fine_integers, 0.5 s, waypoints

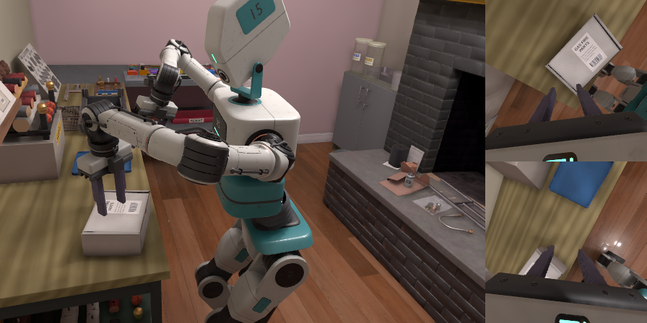R 371 -166 1011, 34 -5 -94, -88 -37 -30, 60. L 458 176 992, -2 -14 -99, -72 -69 11, 52. Base. Camera 378 1107 1559, -25 -87 -43, -97 24 7
37078,-16618,101076,-24344,16715,-4687,6014,45782,17562,99240,27675,-11709,513,5246,0,0,0

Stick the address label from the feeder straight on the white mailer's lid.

37097,-16612,101090,-24346,16720,-4708,6014,47531,22473,101244,27976,-9914,534,5971,-3,-13,-5
